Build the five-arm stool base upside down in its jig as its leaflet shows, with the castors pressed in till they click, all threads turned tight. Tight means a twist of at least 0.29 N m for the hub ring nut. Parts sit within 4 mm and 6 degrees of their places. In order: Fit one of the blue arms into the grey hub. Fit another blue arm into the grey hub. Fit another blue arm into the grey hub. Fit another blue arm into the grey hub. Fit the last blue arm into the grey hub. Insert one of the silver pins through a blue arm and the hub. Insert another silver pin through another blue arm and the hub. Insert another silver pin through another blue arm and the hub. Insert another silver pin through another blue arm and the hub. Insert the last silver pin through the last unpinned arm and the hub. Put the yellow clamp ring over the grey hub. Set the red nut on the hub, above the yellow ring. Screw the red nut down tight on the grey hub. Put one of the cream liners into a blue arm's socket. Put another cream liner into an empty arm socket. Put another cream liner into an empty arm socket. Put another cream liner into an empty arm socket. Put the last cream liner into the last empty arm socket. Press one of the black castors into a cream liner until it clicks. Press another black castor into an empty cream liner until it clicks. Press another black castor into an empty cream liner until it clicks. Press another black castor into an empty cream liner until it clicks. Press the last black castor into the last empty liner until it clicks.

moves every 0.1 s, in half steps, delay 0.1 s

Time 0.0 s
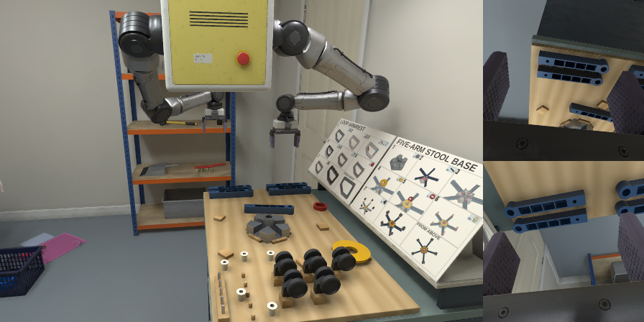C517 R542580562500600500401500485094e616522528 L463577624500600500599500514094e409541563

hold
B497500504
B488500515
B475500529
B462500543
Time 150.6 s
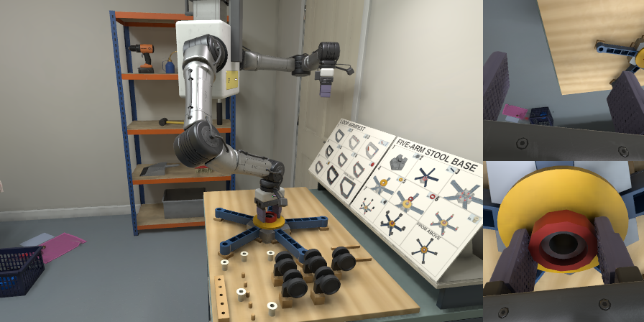C517 R522630496500600500411500455055e468551445 L587529584500600500480500402094e575497664

R501500502500590500500
R501500502500606500500
R501500502500612500500
R501500502500614500500e460532534
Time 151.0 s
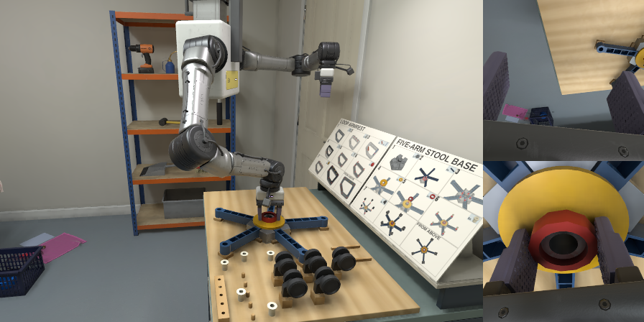C517 R522630496500600500402500522055e461555450 L587529584500600500480500402094e575497664

R501500502500614500500
R501500502500614500500
R501500502500614500500
R501500502500614500500
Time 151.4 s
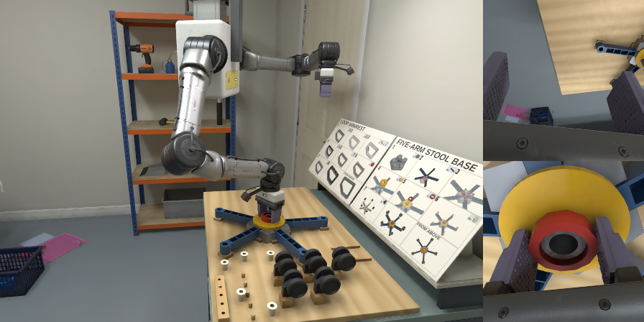C517 R522631496500600500453500588055e453563459 L587529584500600500480500402094e575497664

R501500502500614500500
R501500502500614500500
R501500502500614500500
R501500502500614500500
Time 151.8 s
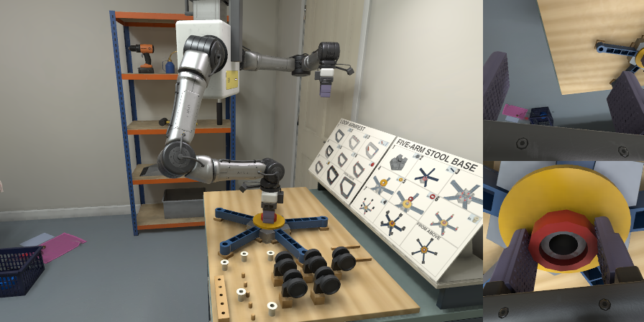C517 R522631496500600500536500593055e445570472 L587529584500600500480500402094e575497664

R501500502500614500500
R501500502500614500500
R501500502500614500500
R501500502500614500500
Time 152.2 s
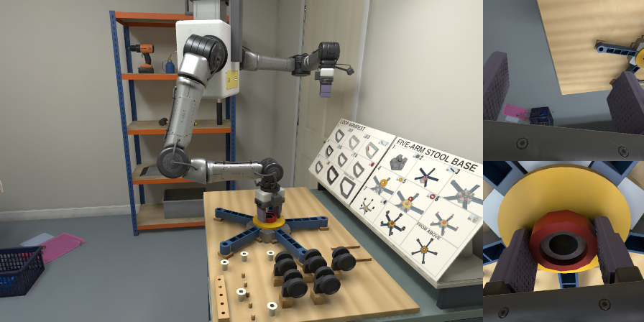C517 R522631496500600500594500534055e441578492 L587529584500600500480500402094e575497664

R501500502500614500500
R501500502500614500500
R501500502500612500500e520512605
R501500502500598500500
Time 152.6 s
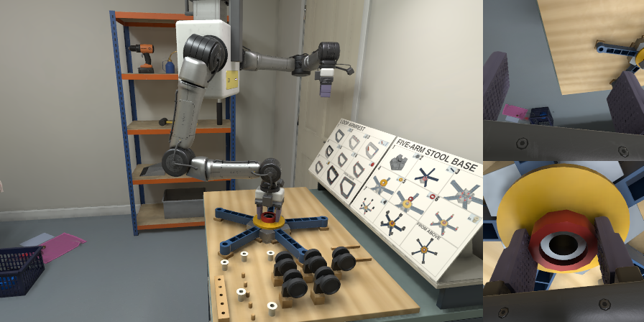C517 R522631496500600500587500451055e443581516 L587529584500600500480500402094e575497664

R501500502500576500500
R501500502500548500500
R500500500500522500500
hold
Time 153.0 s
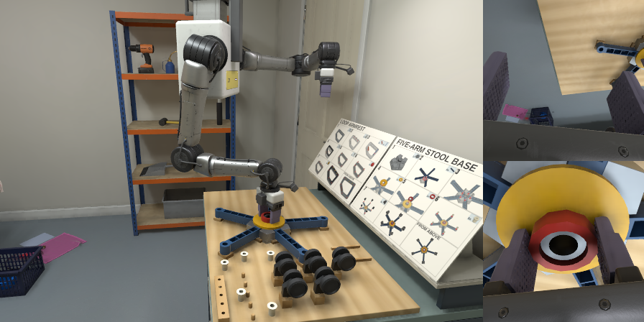C517 R522631496500600500553500415055e446582527 L587529584500600500480500402094e575497664

hold
R501500502500498500511
hold
hold
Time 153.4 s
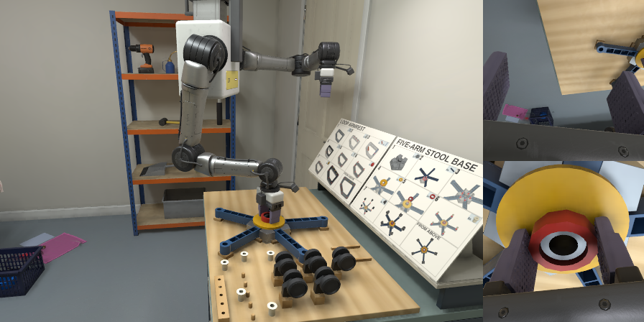C517 R522631496500600500553500415061e447582527 L587529584500600500480500402094e575497664

R500500500
R500500500500496500500
R500500500500476500500e489502473
R500500500500452500500
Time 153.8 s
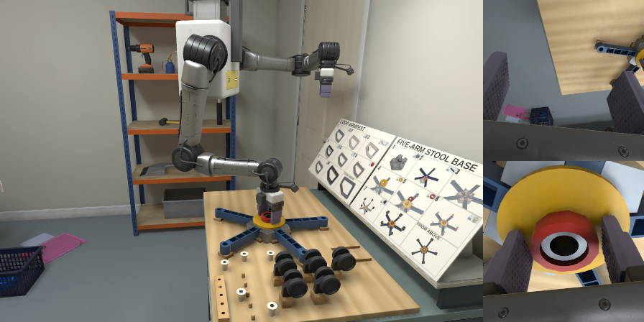C517 R522631496500600500559500419066e446582525 L587529585500600500480500402094e575497664

R499498498500422500500
R502498499500400500500e477492402
R502500499500390500500
R499500498500386500500
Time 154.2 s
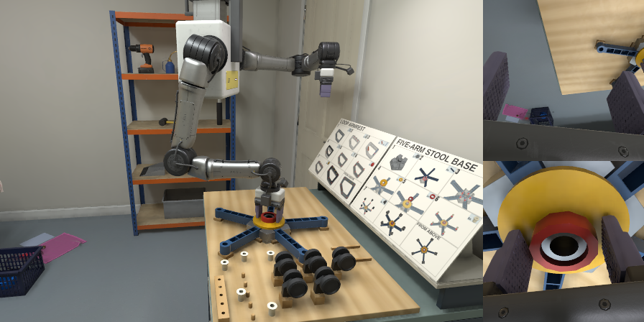C517 R522631496500600500597500475066e441580506 L587529584500600500480500402094e575497664

R500500500502386499500
R502500499502386499500e506474392
R502500499500386500500
R500498500500388500500
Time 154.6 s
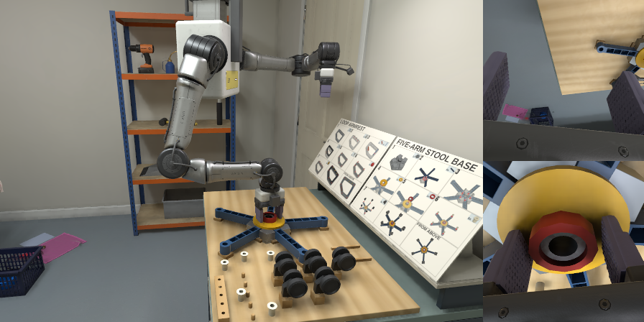C517 R522631496500600499581500558066e442575483 L587529584500600500480500402094e575497664

R501498502501388502500
R500500500501386502500
R502500499502386499500
R500500500502386499500
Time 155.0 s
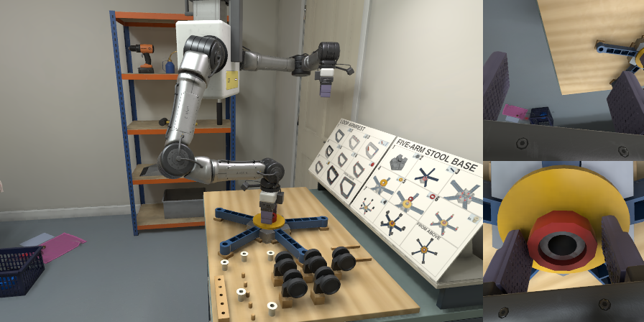C517 R522631496500600500509500600066e448567465 L587529584500600500480500402094e575497664

R500500500500386500500
R500500500500386500500
R500500500501388502500
R500500500501386502500
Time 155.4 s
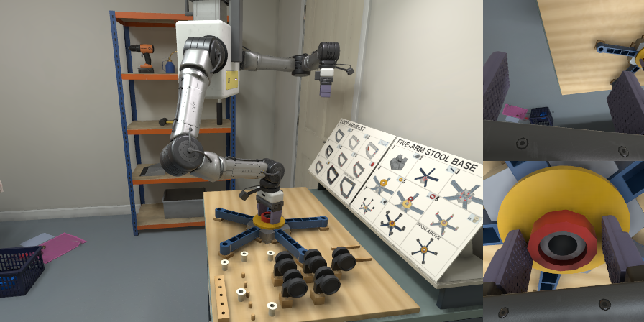C517 R522631496500600500431500572066e457559454 L587529584500600500480500402094e575497664

R503500501500386500500
R500498500500386500500
R500498500500386500500
R500500500500392500500
